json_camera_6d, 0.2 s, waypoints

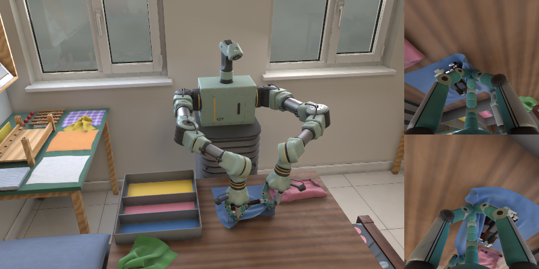R 134 322 1335, 2 88 47, -2 -47 88, 0, tips 0 -5 147, 9 6 146, -5 4 147. L 275 277 1361, -18 88 43, 16 46 -87, 3, tips 0 8 148, 9 -5 147, -8 -5 148. Base. Camera 973, -2 -88 -47
{"right": {"position": [0.134, 0.322, 1.335], "rotation": [-1.000, 0.027, -0.013, -0.024, -0.468, 0.883], "gripper": 0.000, "thumb": [0.000, -0.005, 0.147], "index": [0.009, 0.006, 0.146], "middle": [-0.005, 0.004, 0.147]}, "left": {"position": [0.275, 0.277, 1.361], "rotation": [0.970, 0.086, 0.226, 0.163, 0.460, -0.873], "gripper": 0.003, "thumb": [0.000, 0.008, 0.148], "index": [0.009, -0.005, 0.147], "middle": [-0.008, -0.005, 0.148]}, "base": [0.000, 0.000, 0.000]}

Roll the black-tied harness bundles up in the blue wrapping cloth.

{"right": {"position": [0.124, 0.309, 1.336], "rotation": [-1.000, 0.027, -0.013, -0.024, -0.441, 0.897], "gripper": 0.033, "thumb": [0.000, 0.021, 0.129], "index": [-0.020, -0.012, 0.122], "middle": [0.025, -0.015, 0.120]}, "left": {"position": [0.274, 0.275, 1.361], "rotation": [0.974, 0.071, 0.213, 0.162, 0.435, -0.886], "gripper": 0.003, "thumb": [0.000, -0.006, 0.140], "index": [-0.009, 0.005, 0.136], "middle": [0.010, 0.006, 0.136]}, "base": [0.000, 0.000, 0.000]}
